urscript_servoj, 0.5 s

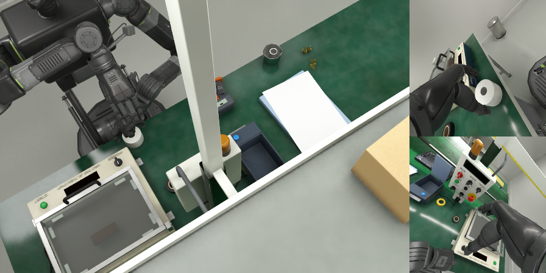R joints 128 7 -84 93 -94 95 -95, 431 69 401, 0 0 -100, 100 0 0, 96, tips 15 -12 123, 21 106 124, 4 106 125, -13 107 122, -28 104 102. L joints 27 29 -37 127 61 -80 -32, 329 28 67, 13 -12 -98, 0 99 -12, 90, tips 15 6 124, 24 -99 126, 7 -99 125, -10 -40 66, -22 -39 59. Torso joints 251. Camera 1069 19 1401, -39 16 -91, 52 85 -8
servoj([2.2260, 0.1292, -1.4742, 1.6208, -1.6324, 1.6625, -1.6566]) # right
rq_move(0) # right
set_thumb([0.015, -0.012, 0.123]) # right
set_index([0.021, 0.106, 0.124]) # right
set_middle([0.004, 0.106, 0.125]) # right
set_ring([-0.013, 0.107, 0.122]) # right
set_little([-0.028, 0.104, 0.102]) # right
servoj([0.4737, 0.5017, -0.6517, 2.2229, 1.0563, -1.3964, -0.5567]) # left
rq_move(16) # left
set_thumb([0.015, 0.006, 0.124]) # left
set_index([0.024, -0.099, 0.126]) # left
set_middle([0.007, -0.099, 0.125]) # left
set_ring([-0.010, -0.040, 0.066]) # left
set_little([-0.022, -0.039, 0.059]) # left
set_torso([0.251])

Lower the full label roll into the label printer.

servoj([0.4125, 0.5176, -0.6744, 2.1790, 1.0227, -1.3213, -0.6260]) # left
rq_move(54) # left
set_thumb([0.015, -0.003, 0.124]) # left
set_index([0.024, -0.092, 0.126]) # left
set_middle([0.007, -0.091, 0.125]) # left
set_little([-0.021, -0.039, 0.058]) # left
